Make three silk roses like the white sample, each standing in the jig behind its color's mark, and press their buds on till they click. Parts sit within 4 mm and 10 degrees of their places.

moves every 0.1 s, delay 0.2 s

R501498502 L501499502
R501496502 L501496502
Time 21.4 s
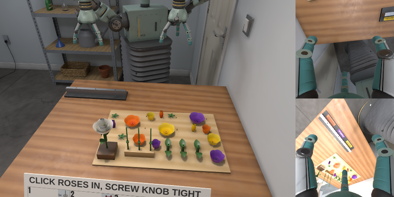C536 R428590509501600500595500532142t500418647i571541647m429541647e390525569 L538588506500600500405500468142t500582647i571459647m429459647e580540561

R501489502e502491497 L501489502e498492499
R501481501e501483497 L500481501e498484498
R501475501e501475497 L500475502e499477498
R500477502e500477496 L500477502e499479498
R500485502 Le499487498
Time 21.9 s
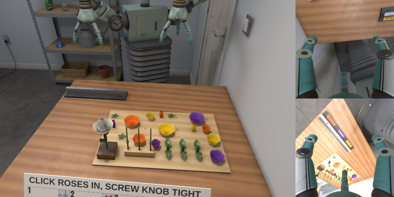C536 R428587509501600500595499532142t500418647i571541647m429541647e390523570 L538585506500600500405500468142t500582647i571459647m429459647e580538562

hold
L501498501
R501498501
hold
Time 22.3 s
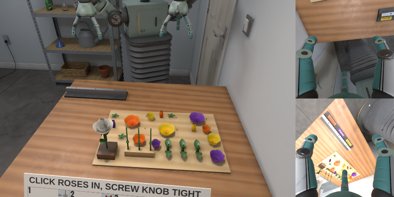C536 R428582510501600500595499532142t500418647i571541647m429541647e390517569 L537580506500600500405500468142t500582647i571459647m429459647e580532561

hold
hold
B500500499
B500501494
B501501487
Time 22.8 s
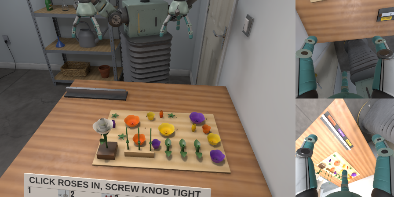C536 R428582509501600500595499532142t500418647i571541647m429541647e390517569 L538580506500600500405500468142t500582647i571459647m429459647e580532561

B502502479
B503502472
B503504465
B503504458
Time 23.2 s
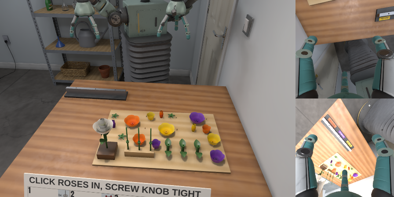C536 R424582512501600500596499528142t500418647i571541647m429541647e389517572 L533579504500600500404500472142t500582647i571459647m429459647e578532559

B504505451
B504505444
B505506438
B505506433
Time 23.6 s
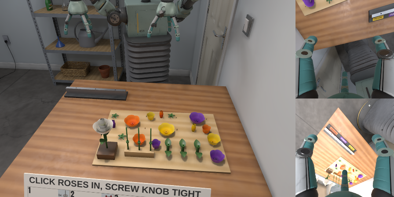C536 R415582519501600500598499518142t500418647i571541647m429541647e386517584 L523580500500600500402500482142t500582647i571459647m429459647e573532549

B506507428
B507507423
B507508419
B507508415
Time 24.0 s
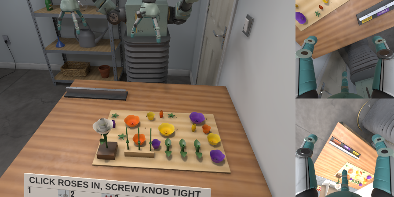C536 R398582536501600500600499498142t500418647i571541647m429541647e383517603 L500580496500600500400500502142t500582647i571459647m429459647e561532535

B507508412
B508508410
B508508409
B508509407
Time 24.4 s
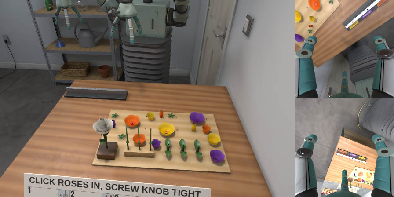C536 R384582560501600500597499474142t500418647i571541647m429541647e385517627 L474580496500600500403500526142t500582647i571459647m429459647e542532521

B508509406
B508509407
B508508408
B507508410
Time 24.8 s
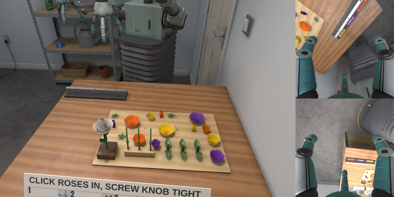C536 R376582584501600500588499453142t500418647i571541647m429541647e394517653 L449580502500600500412500547142t500582647i571459647m429459647e519532510

B507508411
B507508414
B507508417
B507507422
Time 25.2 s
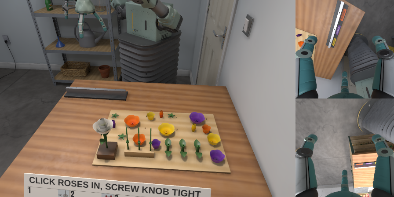C536 R374582617500600499572499431142t500418647i571541647m429541647e408517675 L422580517500600500428500569142t500582647i571459647m429459647e494532506

B506507426
B506506431
B505506436
B505506442
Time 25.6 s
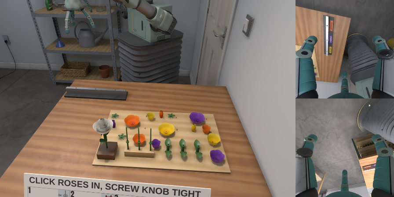C536 R379582640500600499556499417142t500418647i571541647m429541647e425517691 L405580534500600500444500583142t500582647i571459647m429459647e472532507

B504505449
B504504456
B503503462
B502503469
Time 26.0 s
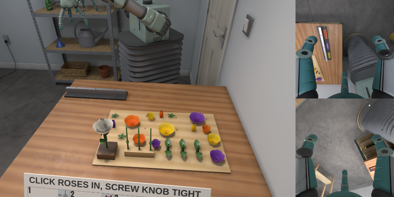C536 R385582657500600499542499409142t500418647i571541647m429541647e440517700 L394580548500600500458500591142t500582647i571459647m429459647e455532511

B502503477
B501502485
B501501492
hold
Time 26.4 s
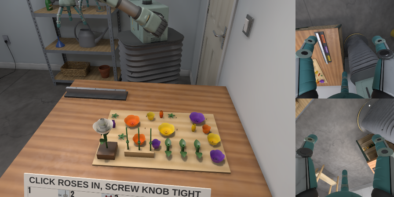C536 R390582666500600499535499406142t500418647i571541647m429541647e448517705 L390579556500600500465500594142t500582647i571459647m429459647e447532515

hold
hold
hold
hold
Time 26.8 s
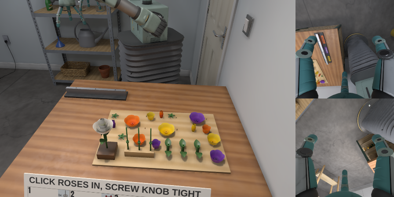C536 R390582666500600499534499406142t500418647i571541647m429541647e450517705 L389580556500600500466500594142t500582647i571459647m429459647e446532515

L505492493t500494500i495503500m505503500
L509485486500499500500t500488500i489506500m511506500
L517481470500498500500t500488500i490506500m510506500
L525483456499497500500t500491500i491505500m509505500
L532488444499497501500t500494500i491506500m509506500
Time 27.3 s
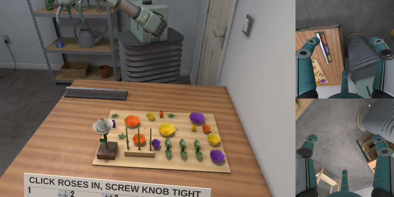C536 R390582666500600499534499406142t500418647i571541647m429541647e449517705 L390577554500600500466500594130t500573647i563463647m437463647e447531514

L535493438499496501500t500495500i490506500m510506500
L536496436499496501500t500495500i490505500m510505500
L536499436499495500500t500493500i490505500m510505500
L536501436499495500500t500493500i490506500m510506500
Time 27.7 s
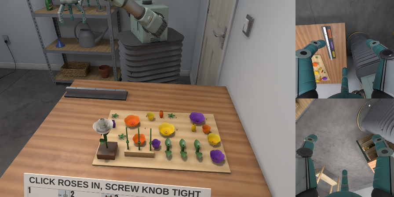C536 R390582666500600499534499406142t500418647i571541647m429541647e449517705 L400574537499600499462500593108t500565647i552470647m448470647e457529502

L536504437499495500500t500492500i490506500m510506500
L536505436499495500500t500492500i490506500m510506500
L536506436499495500500t500491500i490506500m510506500
L535506436498494501500t500491500i489506500m511506500
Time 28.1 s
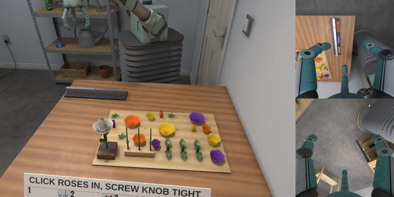C536 R390582666500600499534499406142t500418647i571541647m429541647e449517705 L411574517499600498457501590084t500556647i541476647m459476647e471530487

L535507437498494501500t500491500i489506500m511506500
L535508437498494501500t500488500i489506500m511506500
L535509437499494500500t500488500i489507500m511507500
L535510437499493501500t500487500i489507500m511507500
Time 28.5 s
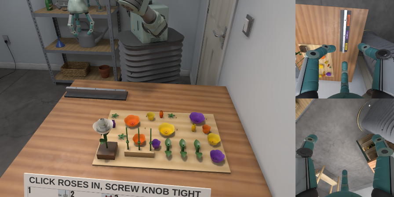C536 R390582666500600499534499406142t500418647i571541647m429541647e449517705 L422577496498600497452502587058t500545647i529483647m471483647e486533476

L535511438498493501500t500487499i495503499m505503499
L535512438498493501500t500487499i495503499m505503499
L535512438498494501500t500487500
L535512438498494501500t500496498i491505496m509505496
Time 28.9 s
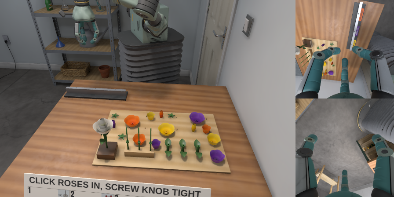C536 R390582666500600499534499406142t500418647i571541647m429541647e449517705 L433580476497600495445502584031t500529647i518490647m482490647e500539468

L535513438498493501500t500499500i498501500m501501500e530523487
L535514439498493501500t500496498i495502498m505503498e526525488
L534515439498493501500t500485495i487507493m513507493e523527489
L534516439498494501500t500497501i502499502m498499502e519527490
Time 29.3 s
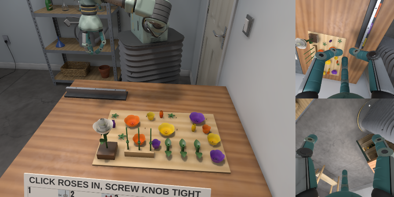C536 R390581666500600499534499406142t500418647i571541647m429541647e449517705 L444585456496600494439503579019t500522646i513492645m487492645e512545463

L534517439498494501500t500496498i494504497m507504497
L534517439498494501500t500506503i509495504m492495504
L535518440498494500500t500504502e512521495
L534519440498494501500
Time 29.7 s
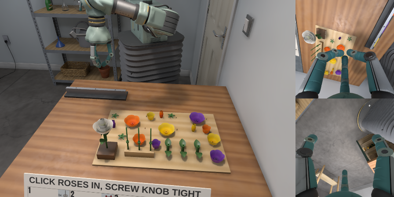C536 R390582666500600499534499406142t500418647i571541647m429541647e449517705 L453589438495600492434503575008t500514645i509495644m490495644e520554460

L534521441499495500500i503498502
L533523441499495501500m498499501
L533525442499495501500
L532527443498495501500
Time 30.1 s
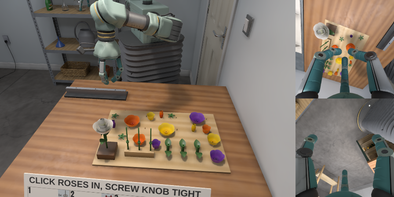C536 R390581666500600499534500406142t500418647i571541647m429541647e449517705 L465597416495599491429503570019t500518646i516491646m485492646e524561458

L531530445498496501500
L529534449498496501500
L525537456498497501500
L518535469498497501500
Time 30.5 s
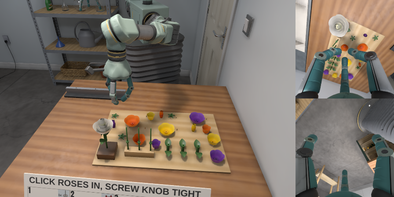C536 R390581666500600500534500406142t500418647i571541647m429541647e449517705 L475607397495599490426502567020t500518647i515491647m485491647e521564458

L511529481
L505518492
hold
hold
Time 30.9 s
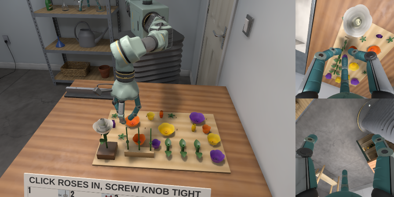C536 R390581666500600500534500406142t500418647i571541647m429541647e449517705 L481618387494599489424503565020t500518647i515491647m484491647e515568457

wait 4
L501498502
L501497503
hold
L501497503
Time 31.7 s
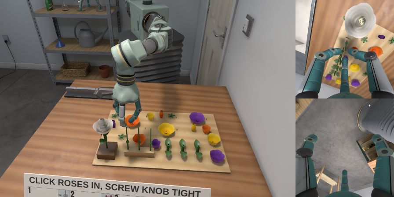C536 R390581666500600500534500406142t500418647i571541647m429541647e449517705 L481620386494599488424503564020t500518647i515491647m484491647e515569456

hold
hold
L501508500
L501518499
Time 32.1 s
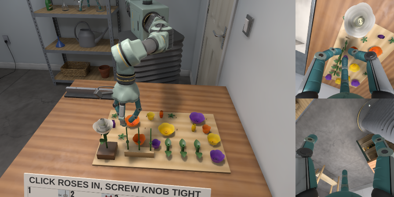C536 R390581666500600500534500406142t500418647i571541647m429541647e449517705 L481619387494599488424503564020t500518647i515491647m484491647e516569456

L501531499
L501537500
L501540501
L501539502
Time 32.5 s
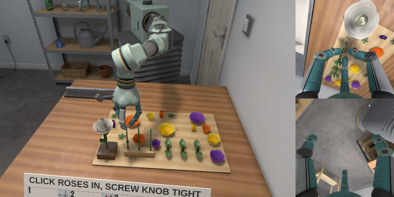C536 R390581666500600500534500406142t500418647i571541647m429541647e449517705 L481624386494599488424503564020t500518647i515491647m484491647e516571456

L501532502
L501524502
L500513502
hold
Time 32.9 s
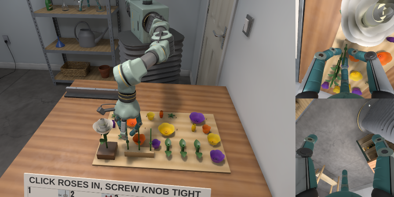C536 R390581666500600500534500406142t500418647i571541647m429541647e449517705 L481637386494599488424503564020t500518647i515491647m484491647e517577456

hold
hold
L501498501
hold
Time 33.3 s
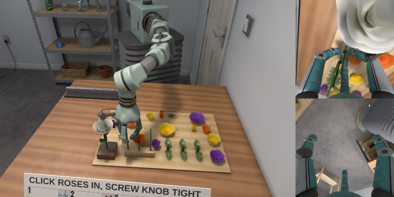C536 R390581666500600500534500406142t500418647i571541647m429541647e449517705 L481641386494599488424503564020t500518647i515491647m484491647e518578455

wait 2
Lt500495500i495503500m504502500
hold
Lt500495500i495503500m504502500
Lt500495500i495503500m505503500
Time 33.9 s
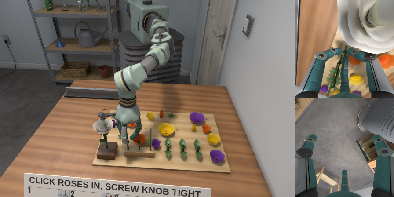C536 R390581666500600500534500406142t500418647i571541647m429541647e449517705 L481641386494599488424503564016t500516647i514492647m486492647e518578455

Lt500495500i495503500
Lt500495500i495503500m505503500
Lt500495500i495503499m505503500
Lt500498500i498501499m501501500
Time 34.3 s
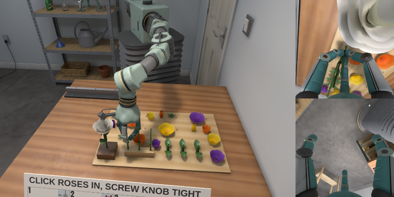C536 R390581666500600500534500406142t500418647i571541647m429541647e449517705 L481641386494599488424503564004t500510647i508495647m491495647e518578455

Lt500497497i494503496m505503496
Lt500494495i490506493m509505493
Lt500492495i489507493m511506493
Li490506494
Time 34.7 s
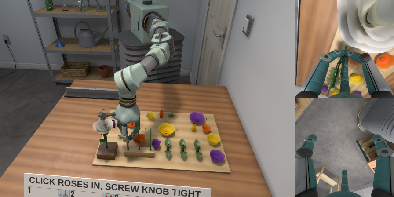C536 R390581666500600500534500406142t500418647i571541647m429541647e449517705 L481641386494599488424503564001t500508647i506496647m492495647e518578455

L501492502
L501483502
L499469504
L496455508
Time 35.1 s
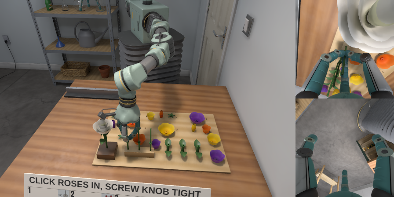C536 R390581666500600500534500406142t500418647i571541647m429541647e449517705 L481640386494599488424503564000t500508646i506497646m492496646e518578455

L488448518
L479450530501500499500
L471459542
L465469551
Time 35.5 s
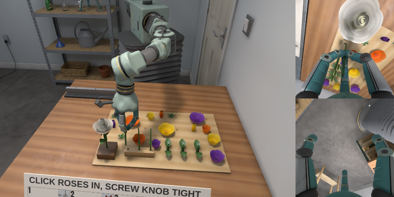C536 R390581666500600500534500406142t500418647i571541647m429541647e449517705 L479627389494599488424503564000t500508646i506497646m492496646e519574456

L462477555
L460483557501500499500
L459487558
L458491558502500499500
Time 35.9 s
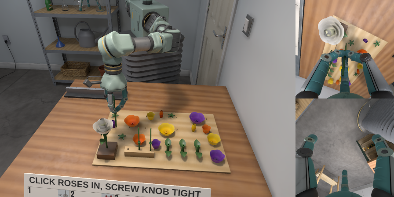C536 R390581666500600500534500406142t500418647i571541647m429541647e449517705 L468618404495599489424503564000t500508646i506497646m492496646e523571456

L458494559e484489501
L459496559502500500500
L459497558502500500500
L459498558
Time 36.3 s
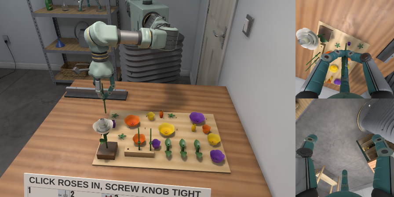C536 R390582666500600500534500406142t500418647i571541647m429541647e449517705 L454615422496599490424503564000t500508646i506497646m492496646e521569457

L459499558502500500500
L459501558502500500500
L459502558502500500500i490505494m510507494
L459503558502500499500
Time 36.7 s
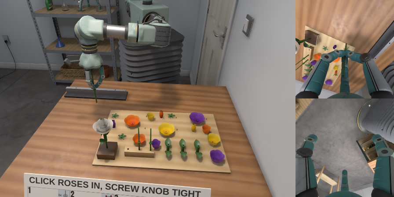C536 R390581666500600500534500406142t500418647i571541647m429541647e449517705 L440615440496600491424503564000t500508646i506497646m492496646e513566457

L459504558
L459505558502500500500
L459506558
L459507557502500500500
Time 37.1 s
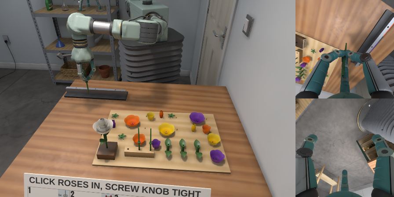C536 R390582666500600500534500406142t500418647i571541647m429541647e449517705 L427617459497600493424503564000t500508646i506497646m492496646e501563459

L459509557
L459510557
L460512555501500500500
L462513553
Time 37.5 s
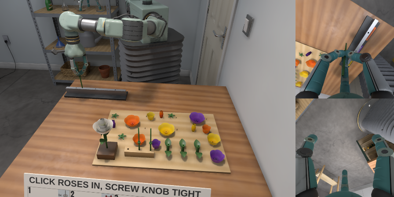C536 R390582666500600500534500406142t500418647i571541647m429541647e449517705 L413619477498600495424502564000t500508646i506497646m492496646e485562463

L468515545501500500500
L476515535
L485512522
hold
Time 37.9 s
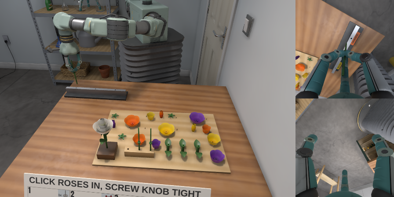C536 R390582666500600499534499406142t500418647i571541647m429541647e449517705 L401624493498600495424502565000t500508646i506497646m492496646e469564470

hold
hold
hold
hold
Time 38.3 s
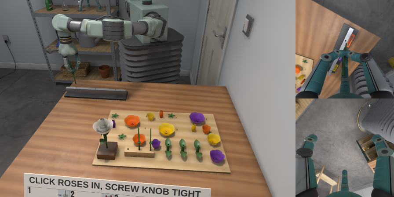C536 R390582666500600499534499406142t500418647i571541647m429541647e450517705 L398627497498600496424502564000t500508646i506497646m492496646e464566473

hold
hold
L502499499
L502500498
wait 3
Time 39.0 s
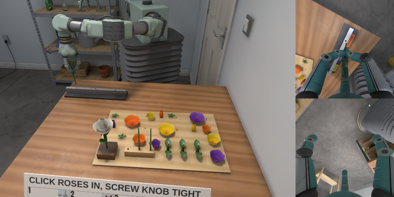C536 R390582666500600499534499406142t500418647i571541647m429541647e450517705 L398627497498600496424501565000t500508646i506497646m492496646e464566473

hold
L500504499
L499510498
L499514498
L500514498i491506495
L501513499
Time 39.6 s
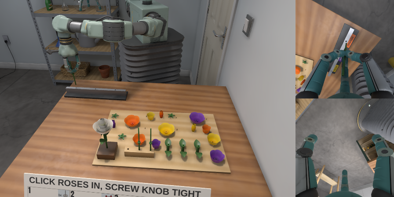C536 R390582666500600499534499406142t500418647i571541647m429541647e450517705 L398628497498600496424501565000t500508646i506497646m492496646e464567472

L502511500
L501507500
L501503500
hold
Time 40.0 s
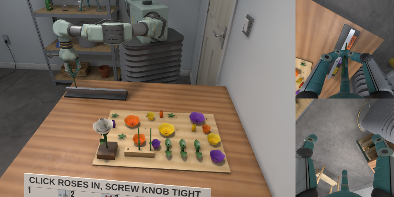C536 R390582666500600499534499406142t500418647i571541647m429541647e449517705 L397633496498600496424501565000t500508646i506497647m492496646e464569472

hold
hold
L501505502
L501510503
L501515503
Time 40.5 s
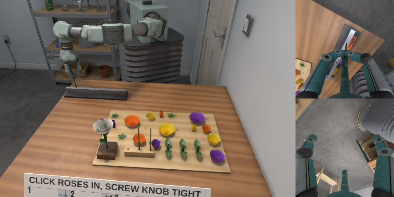C536 R390582666500600499534499406142t500418647i571541647m429541647e450517705 L397634496498600496424501565000t500508646i506497647m492496646e464570472

L501516502
hold
L502506500
hold
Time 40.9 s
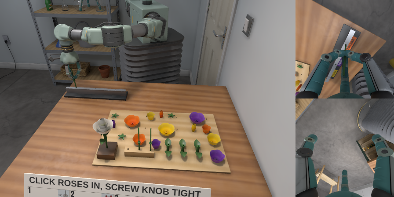C536 R390582666500600499534499406142t500418647i571541647m429541647e450517705 L397638497498600496424501565000t500508646i506497647m492496646e463572472

hold
hold
hold
Lt500496498i495503497m505503497
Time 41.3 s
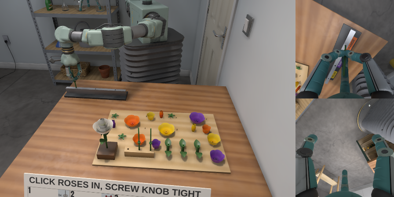C536 R390582666500600499534499406142t500418647i571541647m429541647e450517705 L397640497498600496424501565000t500508646i506497647m492496646e463574472

Lt500501500i499500500m501500500
Lt500502500i501499500m499499500
Lt500503500i503499500m498499500
Lt500503500i503498500m497498500
Lt500507500i509495500m493496500
Lm494496500
Li506496500
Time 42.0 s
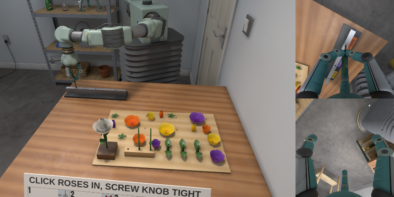C536 R390582666500600499534499406142t500418647i571541647m429541647e450517705 L398640497498600496424501565005t500511646i508496647m490495647e463574472

L501499500
hold
L501494500
L501484500
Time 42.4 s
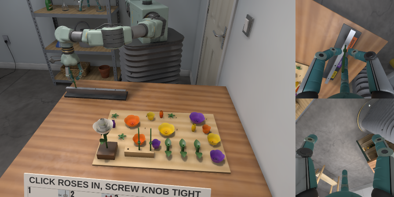C536 R390582666500600499534499406142t500418647i571541647m429541647e450517705 L398640497498600496424501565020t500517646i516491647m484491647e463574472

L501468500
L501452500
L506444495
L515445484500499500500
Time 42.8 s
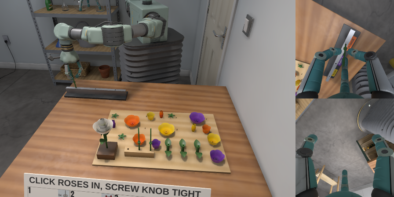C536 R390582666500600499534499406142t500418647i571541647m429541647e450517705 L397635497498600496424501564020t500517646i516491647m484491647e464571472

L526454471500498500500
L536467458500497500500
L543479450499496500500
L546487446499496499500
